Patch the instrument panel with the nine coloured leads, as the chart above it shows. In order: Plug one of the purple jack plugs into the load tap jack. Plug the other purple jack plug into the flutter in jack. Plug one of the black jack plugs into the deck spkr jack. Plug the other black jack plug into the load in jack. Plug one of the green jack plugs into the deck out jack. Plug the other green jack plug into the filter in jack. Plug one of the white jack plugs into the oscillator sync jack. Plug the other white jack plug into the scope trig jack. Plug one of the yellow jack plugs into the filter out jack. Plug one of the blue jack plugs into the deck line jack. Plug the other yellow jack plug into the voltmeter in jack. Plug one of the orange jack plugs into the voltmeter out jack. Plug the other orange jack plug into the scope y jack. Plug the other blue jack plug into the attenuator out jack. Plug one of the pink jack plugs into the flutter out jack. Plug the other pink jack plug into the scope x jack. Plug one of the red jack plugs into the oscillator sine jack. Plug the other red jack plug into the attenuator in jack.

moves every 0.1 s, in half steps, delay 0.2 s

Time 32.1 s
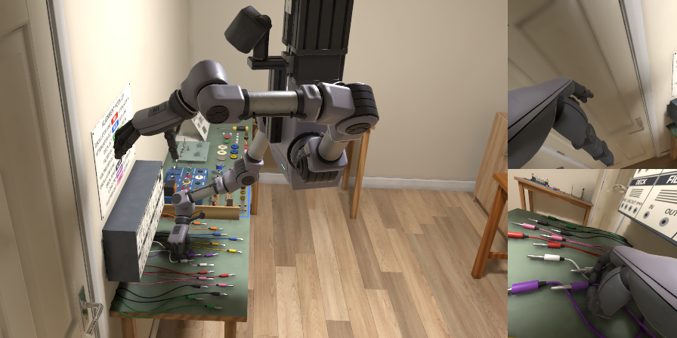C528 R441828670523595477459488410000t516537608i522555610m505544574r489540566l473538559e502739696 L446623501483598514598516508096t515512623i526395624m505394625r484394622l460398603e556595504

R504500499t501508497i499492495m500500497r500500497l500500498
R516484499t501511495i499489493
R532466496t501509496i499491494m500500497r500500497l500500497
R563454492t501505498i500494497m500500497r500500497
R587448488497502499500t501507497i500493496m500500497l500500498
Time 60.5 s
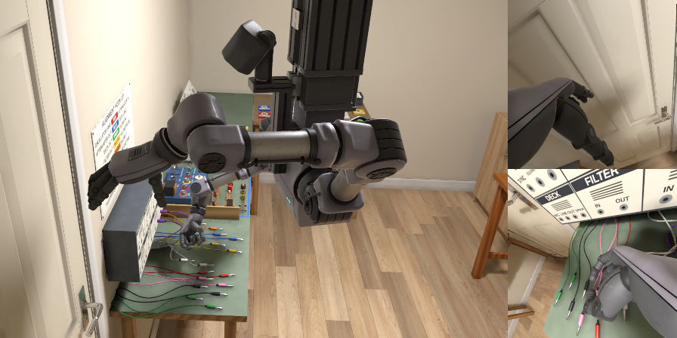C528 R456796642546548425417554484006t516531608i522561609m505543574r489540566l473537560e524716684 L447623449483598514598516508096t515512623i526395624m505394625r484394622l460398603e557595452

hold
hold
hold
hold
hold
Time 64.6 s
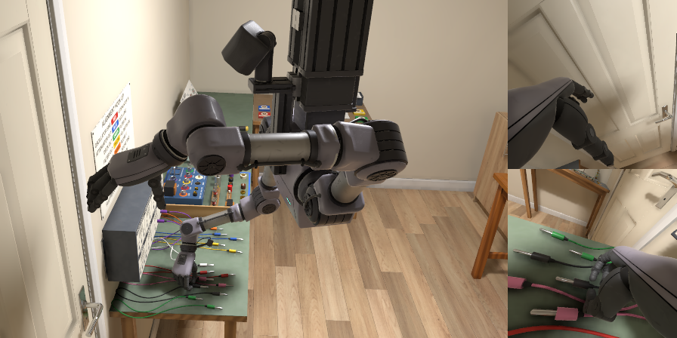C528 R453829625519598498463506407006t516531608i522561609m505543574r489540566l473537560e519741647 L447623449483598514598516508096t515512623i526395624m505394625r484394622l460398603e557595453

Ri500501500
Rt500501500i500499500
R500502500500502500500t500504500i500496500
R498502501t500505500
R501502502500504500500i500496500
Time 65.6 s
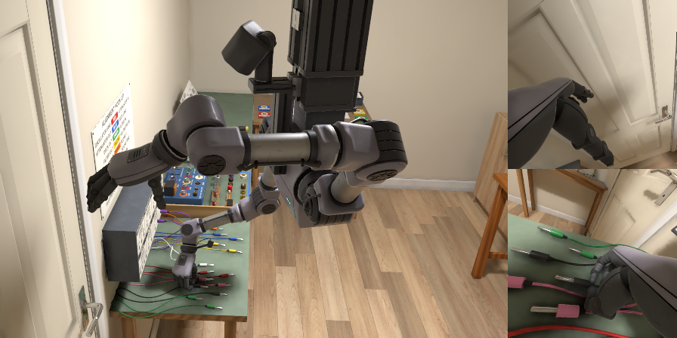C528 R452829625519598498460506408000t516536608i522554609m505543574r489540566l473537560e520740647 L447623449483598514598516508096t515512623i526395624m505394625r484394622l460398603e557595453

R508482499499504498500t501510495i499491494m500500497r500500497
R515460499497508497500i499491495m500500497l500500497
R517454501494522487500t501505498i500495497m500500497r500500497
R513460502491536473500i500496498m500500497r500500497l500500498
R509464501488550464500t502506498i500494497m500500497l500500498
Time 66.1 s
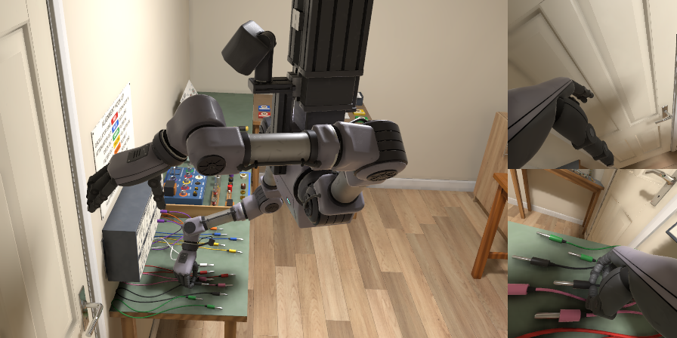C528 R455824625521598495455505411000t515538607i521553608m505543571r489540563l473537557e525739652 L447623449483598514598516508096t515512623i526395624m505394625r484394622l460398603e557595453

R506464500484560459500t502505499i500495498m500500497r500500497l500500498
R509468501483562457500t502506498i500494497m500500497l500500498
R506470500483560455500t502508497i500492496m500500497r500501497l500501498
R506470500482560453500t502509496i499491495m500500497l500501498
R506472498482562453500t502510495i499490494r500501498l500501498
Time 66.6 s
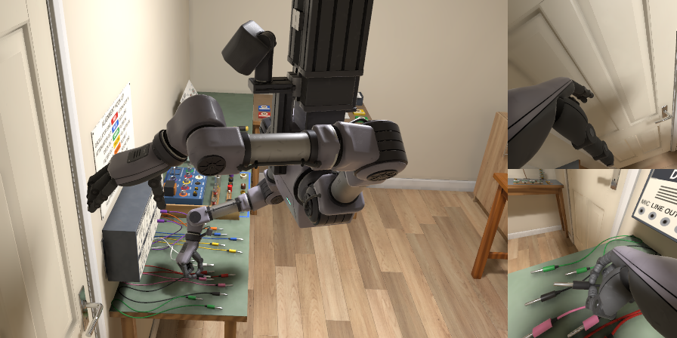C528 R458814624544584468422518440000t515538608i521553609m505544566r489540559l473537554e528735661 L447623449483598514598516508096t515512623i526395624m505394625r484394622l460398603e557595453

R504474499482560453500t502512494i499489493m500501498r500501498
R503474497482558453500l500501499
R499474498482558451500t503510496i499491495m500501499r500501499
R501476497481556449500t503508496i499492495l500501499
R499476496481556449500t503509496i499491495r500501500l500501499
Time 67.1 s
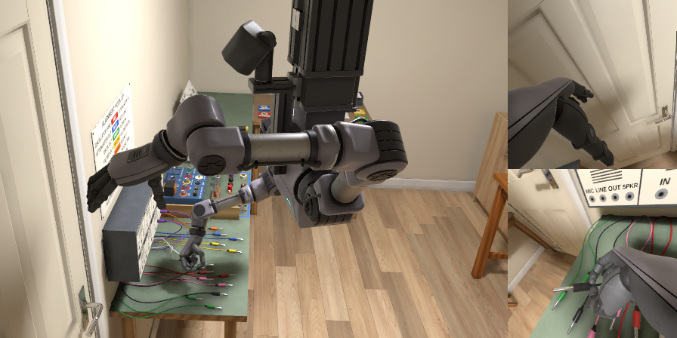C528 R459805622546555431415549482000t513539608i521552609m505545563r488542556l473539552e531730668 L447623449483598514598516508096t515512623i526395624m505394625r484394622l460398603e557595453

R496476495481556449500t503506497i500494496
R492476494480556448500t503505498i500495497
R489478493478554448500
R485480492480554446500
R482482491480552446500
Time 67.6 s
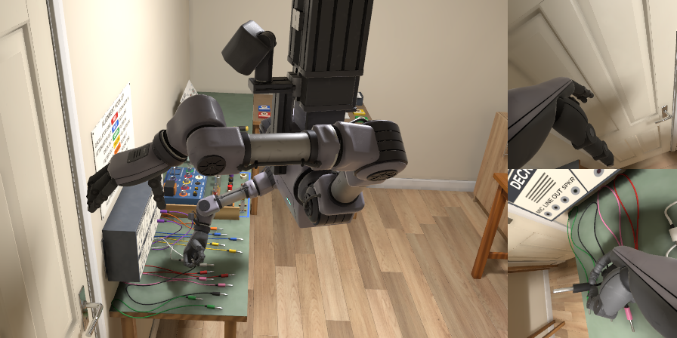C528 R457798620522524405444583508000t514538608i521553609m505545563r488543556l472540551e534726673 L447623449483598514598516508096t515512623i526395624m505394625r484394622l460398603e557595453

R478486491480552446500
R477490493480550446500
R472492492477550444500i500494497
R470494491477548444500t503507497i500493496
R468498492479548444500t503508496i499492495
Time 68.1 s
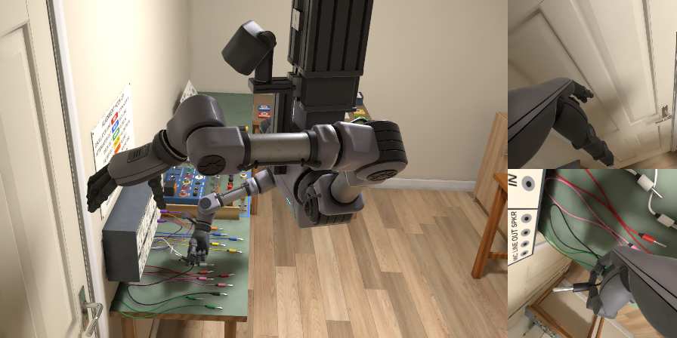C528 R450793618481504402495600505000t514538608i521553609m505545563r488543556l472540551e534726673 L447623449483598514598516508096t515512623i526395624m505394625r484394622l460398603e557595453

R464500493479546444500t503510495i499491494
R456502496482538451500t503511495i499490494
R448508496485530461500t503512494i499489493
R444512498492518477500
R449514498497508491500
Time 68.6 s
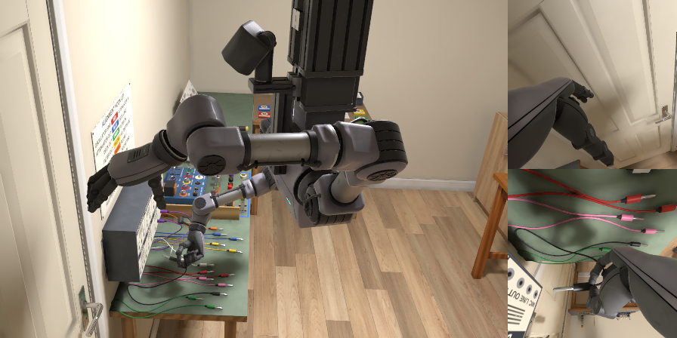C528 R439793616446505416539590480000t514539608i521552609m505545563r488543556l472540551e528730668 L447623449483598514598516508096t515512623i526395624m505394625r484394622l460398603e557595453

R468508500t504509495i499491494
R487504500t503506497i499494496
Rt503505498i500495497
R500500500
hold
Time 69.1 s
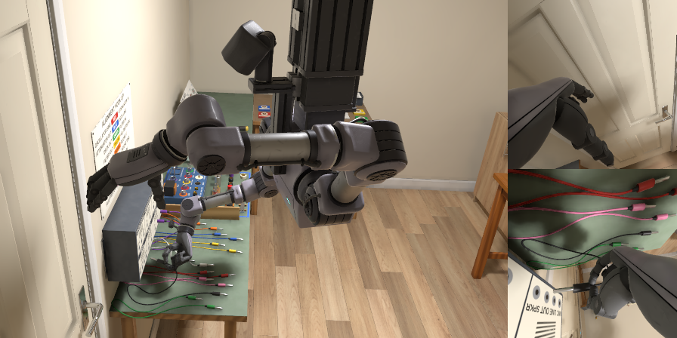C528 R430795616442507419544586475000t513538608i521552609m505545563r488543556l472540551e522733664 L447623449483598514598516508096t515512623i526395624m505394625r484394622l460398603e557595453

hold
hold
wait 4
R489500498500504500500
R479498494501508502500
R477498493501508502500
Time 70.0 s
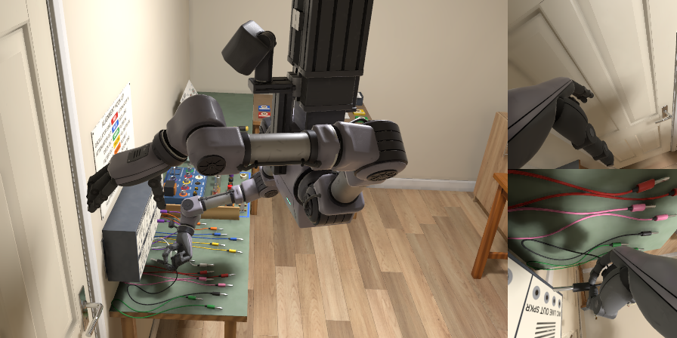C528 R429795616441507420544586475000t514538608i521553609m505545563r488543556l472540551e521733664 L447623449483598514598516508096t515512623i526395624m505394625r484394622l460398603e557595453

R482500498
R485500501
R488500502
R489500499
R492500503
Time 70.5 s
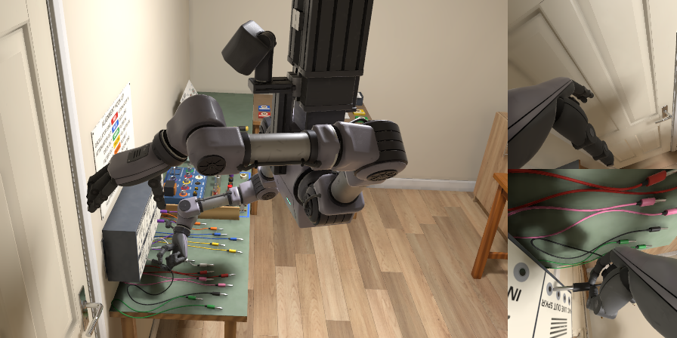C528 R424795615438506422542587474000t514538608i521553610m505545563r488543556l472540551e519734661 L447623449483598514598516508096t515512623i526395624m505394625r484394622l460398603e557595453

R498498511502498499500
R501498523502496499500
R501498529500494500500
R497496528500494500500
R491494528503494501500t503507497i500493496
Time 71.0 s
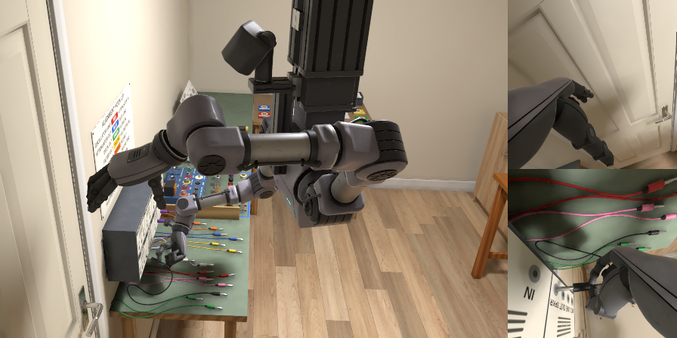C528 R424795619440507420543587475000t513538608i521553610m505545563r488543556l472540551e517733664 L447623449483598514598516508096t515512623i526395624m505394625r484394622l460398603e557595453

R487494523503496503500t503508496i499492495
R487496513t503509496i499490494
R489496504t503509496i499488493
Rt503510495i499487492
Rt503511495
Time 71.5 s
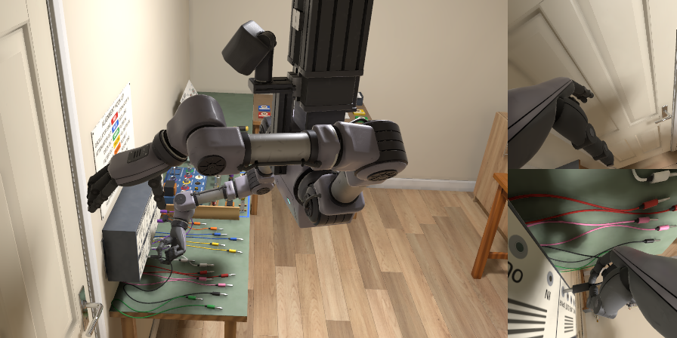C528 R423794624442508419543587478000t514539608i521554610m505545563r488543556l472540551e514731666 L447623449483598514598516508096t515512623i526395624m505394625r484394622l460398603e557595453

hold
R491496499
R484492497499500503500
R475490496499500504500
R469488496
R465486497499500504500
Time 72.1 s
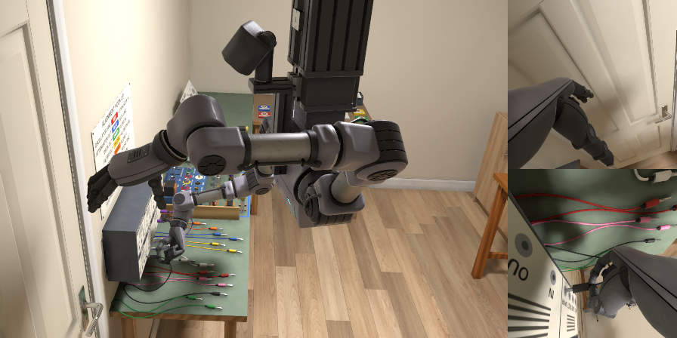C528 R421794624443507418543587478000t514540607i521555611m505545563r488543556l472540551e513731665 L447623449483598514598516508096t515512623i526395624m505394625r484394622l460398603e557595453

R461484496500500506500
R462484494
R462482494500500506500
R464482493
R466484494
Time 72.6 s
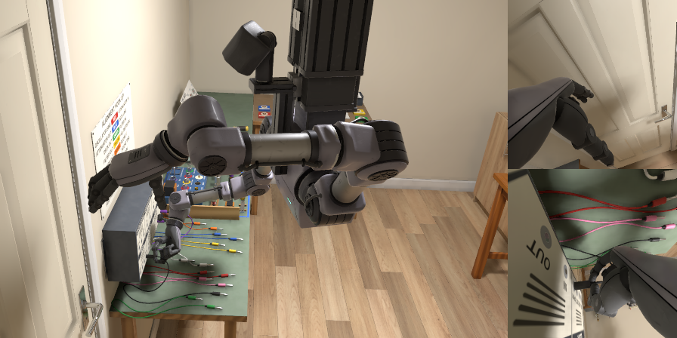C528 R418793624443507418542588478000t514543606i522557611m505545563r488543556l472540551e509731664 L447623449484598514598515508096t515512623i526395624m505394625r484394622l460398603e557595453

R476490498501500504500
R489498499500500500500
R498504501
R507506502500500500500
R506504500
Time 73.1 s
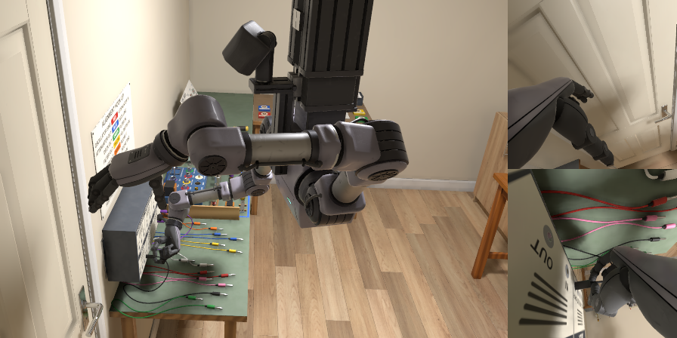C528 R418794624443507418543587477000t514543606i522556611m505545563r488543556l472540551e510731664 L447623449483598514598516508096t515512623i526395624m505394625r484394622l460398603e557595453

R504502501
Rt503508496
Rt503509496
hold
Rt503505497i500491493m500500503r500499502l500499502
R506502500t502497500i500500496m500499506r500499505l500499504
R508500504t502491501i501506498m500499510r500497507l501498508
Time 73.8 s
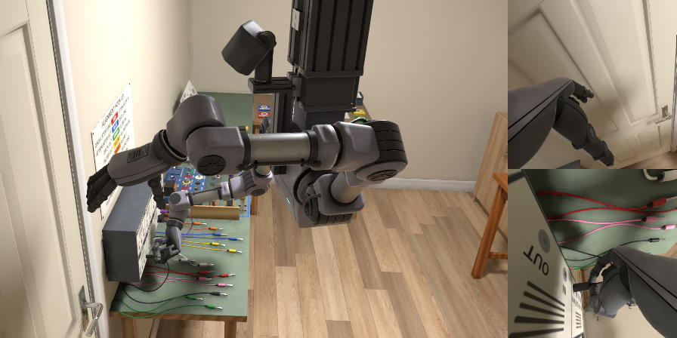C528 R418794624443507418543588478000t514541607i521554611m505545563r488543556l472540551e511731664 L447623449483598514598516508096t515512623i526395624m505394625r484394622l460398603e557595453

R510500509t501491502i501508499m500499508r500498508
R511498520m500500506
R515496527l500500502
R541490528501498504500t500499500i500501500
R565484523503492509500t500501499i500499500
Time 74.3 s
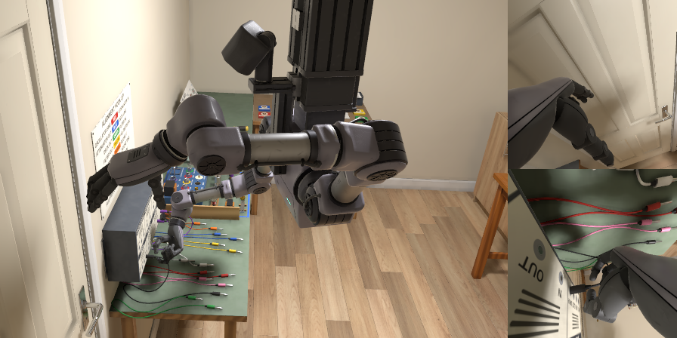C528 R421794627443507418543588478007t515531609i522562610m505543574r489540566l473538559e513730667 L447623449483598514598516508096t515512623i526395624m505394625r484394622l460398603e557595453

R572486514510476528500
R559492507518460547500t500501500
R550496504522450558500
R545498502521446563500
R542500501522444564500
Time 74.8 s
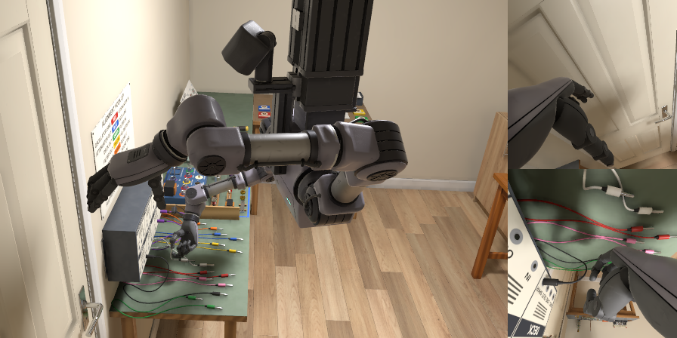C528 R438791631464503407518598496006t515531608i522561609m505544575r489540566l473538560e524722678 L447623449483598514598516508096t515512623i526395624m505394625r484394622l460398603e557595453

R540502499522442564500
R537504498522440564500
R534506495522438564500
R533508491521440563500
R533508491520440561500
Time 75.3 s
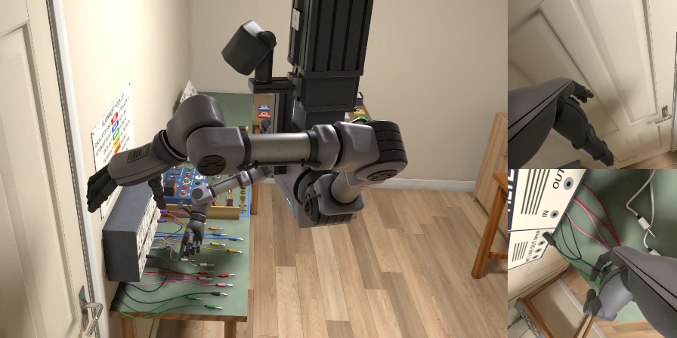C528 R450792630512515402457590509006t515531608i522561609m505544575r489540566l473538560e527720680 L447623449483598514598516508096t515512623i526395624m505394625r484394622l460398603e557595453

R533508491520438561500
R528510490520436561500
R528512489517436558500
R529514486517436558500
R528516484517434558500
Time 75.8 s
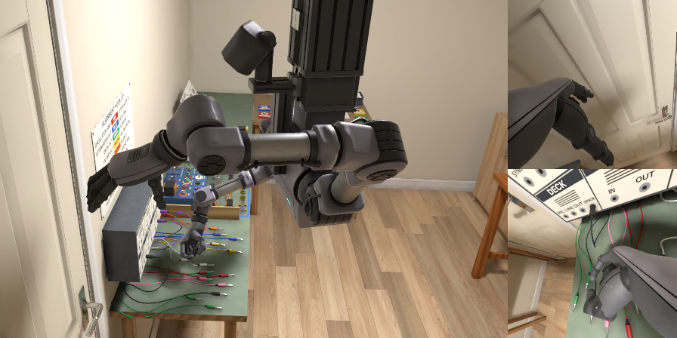C528 R459796629546548425417554484006t515531608i522561609m505544575r489540566l473538560e530722679 L447623449483598514598516508096t515512623i526395624m505394625r484394622l460398603e557595453

R528518484517434558500
R525522481517432558500
R525526481517432556500
R525530479515432552500
R523534480515432552500
